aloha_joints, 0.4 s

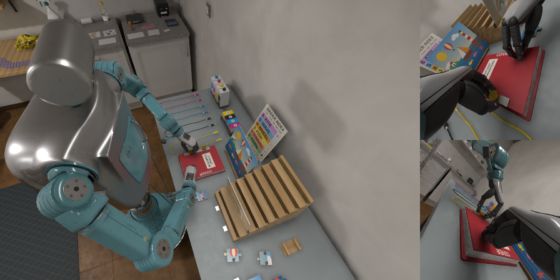R joints 41 27 -96 84 12 8 28, 322 54 36, 12 50 -86, 19 84 51, 0, tips 15 48 122, 24 52 126, 7 52 126. L joints 1 47 -48 119 4 -52 44, 314 187 43, 0 0 -100, -94 34 0, 19, tips 14 -31 124, 24 -68 127, 5 -61 125. Torso joints 475. Base. Camera 362 -462 1020, 6 59 -80, 100 -8 1
[0.023, 0.821, -0.834, 2.076, 0.073, -0.909, 0.771, 0.19, 0.014, -0.031, 0.124, 0.024, -0.068, 0.127, 0.005, -0.061, 0.125, 0.709, 0.465, -1.673, 1.463, 0.215, 0.134, 0.490, 0.00, 0.015, 0.048, 0.122, 0.024, 0.052, 0.126, 0.007, 0.052, 0.126, 0.475, 0.000, 0.000, 0.000]

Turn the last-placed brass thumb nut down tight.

[-0.108, 0.530, -0.714, 2.077, -0.281, -1.304, 1.133, 0.36, 0.015, -0.023, 0.124, 0.024, -0.072, 0.126, 0.006, -0.073, 0.125, 0.707, 0.455, -1.680, 1.441, 0.215, 0.134, 0.492, 0.00, 0.016, 0.047, 0.122, 0.023, 0.048, 0.124, 0.006, 0.047, 0.124, 0.475, 0.000, 0.000, 0.000]
